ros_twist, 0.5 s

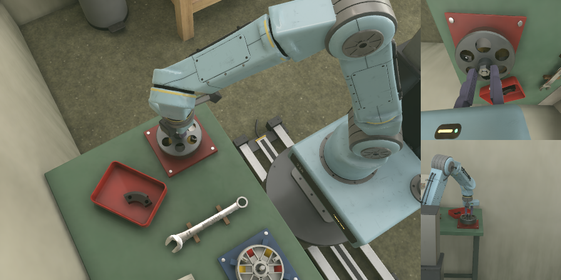R 463 -226 904, 0 0 -100, -26 97 0, 25. Camera 590 115 1692, -20 -34 -92, -86 51 1

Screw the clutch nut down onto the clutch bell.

twist: {linear: {x: -0.014, y: -0.015, z: 0.000}, angular: {x: -0.01, y: 0.00, z: 1.98}}
gripper: {position: 0.025}
